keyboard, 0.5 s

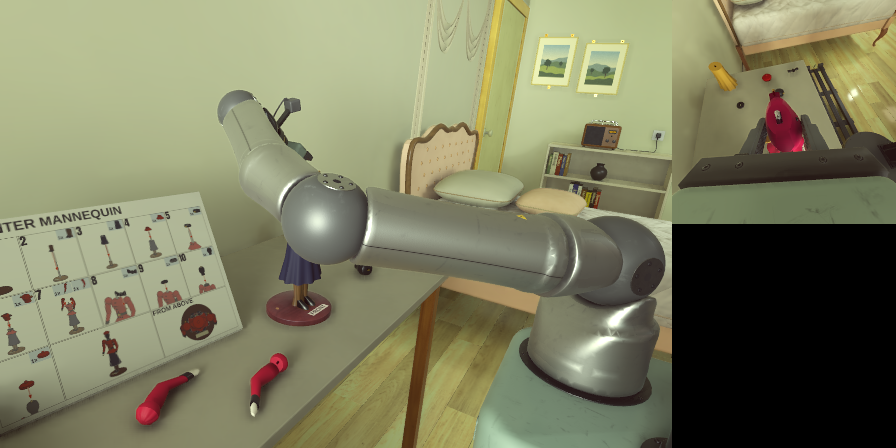R -49 187 911, 50 63 59, 76 1 -65, 47. Base. Camera 487, 2 29 96, 100 -7 0

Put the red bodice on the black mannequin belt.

> f5 w1 z13
